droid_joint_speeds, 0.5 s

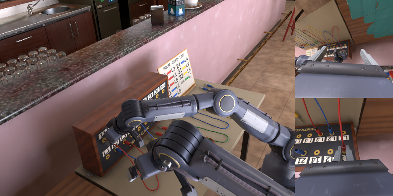R joints -43 65 12 35 -54 73 53, 619 183 176, 61 -1 -79, 0 100 -1, 13. L joints -21 -28 -17 91 -10 84 -32, 310 331 327, 53 -28 -80, 47 88 0, 110. Torso joints 323. Base. Camera 3 719 832, 53 -68 -51, -81 -57 -8

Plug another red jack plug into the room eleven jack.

[-0.01, -0.04, 0.00, 0.06, 0.02, 0.01, 0.03, 1.00, 0.00, 0.00, 0.01, 0.00, 0.00, 0.00, 0.00, 0.00, 0.000, 0.001, 0.000, 0.000]
